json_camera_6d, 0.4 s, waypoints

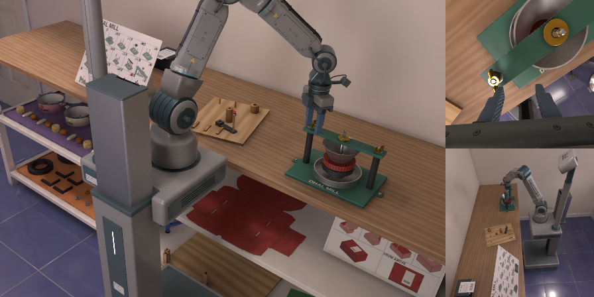R 288 -73 1538, -4 85 53, 36 51 -78, 48. Base. Camera 929, 4 -84 -53
{"arm": {"position": [0.288, -0.073, 1.538], "rotation": [0.931, -0.164, 0.326, 0.363, 0.507, -0.782], "gripper": 0.048}, "base": [0.000, 0.000, 0.000]}

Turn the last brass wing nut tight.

{"arm": {"position": [0.301, -0.090, 1.567], "rotation": [0.889, -0.212, 0.406, 0.457, 0.483, -0.747], "gripper": 0.048}, "base": [0.000, 0.000, 0.001]}
